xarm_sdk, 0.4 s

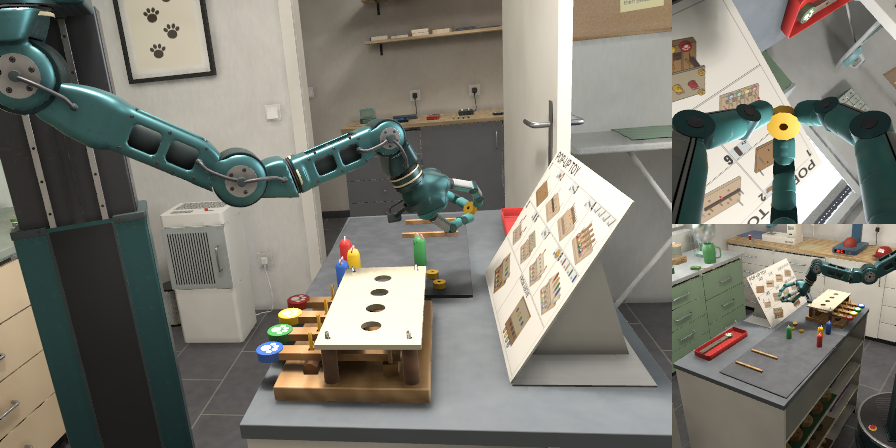R 86 722 168, -18 88 -44, -33 37 87, 20, tips 0 -18 152, 16 9 152, -16 9 151. Base. Camera 1018 177 466, -92 27 -28, 30 95 -10
arm.set_servo_cartesian([85.8, 721.5, 168.0, 117.1, 12.8, -161.9])
arm.set_gripper_position(114)
arm.move_thumb(0.0, -18.3, 151.9)
arm.move_index(15.7, 9.1, 151.6)
arm.move_middle(-15.7, 9.1, 151.3)
base.move(0.0, 0.0, 0.0)

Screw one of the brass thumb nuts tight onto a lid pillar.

arm.set_servo_cartesian([79.4, 674.0, 147.7, 144.4, 29.9, -113.9])
arm.set_gripper_position(28)
arm.move_thumb(0.0, -9.7, 147.9)
arm.move_index(6.0, 2.2, 145.9)
arm.move_middle(-7.1, 3.3, 146.5)
base.move(-0.1, 0.0, 0.0)
